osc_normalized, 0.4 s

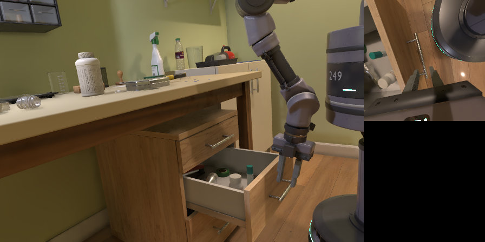R 279 -85 112, 13 -13 -98, -68 71 -18, 32. Camera 646 620 504, -7 -97 -21, -99 10 -11

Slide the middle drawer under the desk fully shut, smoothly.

[-0.003, 0.001, -0.052, 0.006, 0.012, 0.027, 0.41]
